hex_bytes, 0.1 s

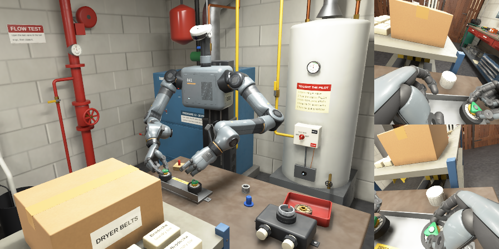R -132 532 1084, 62 67 -41, -67 17 -73, 9, tips 16 29 123, 25 64 125, 6 44 68, -13 40 60. L -28 495 1022, -62 67 42, 49 -9 87, 20, tips 17 -21 108, 26 -71 109, 6 -44 75, -13 -40 66. Camera 1443, -1 28 96, 100 5 0

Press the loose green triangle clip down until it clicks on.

8147FB7F5800800800FFF8008008008008008008008007E97FF80D7F5800800800800800800CA7800800800800800800800800800800800800
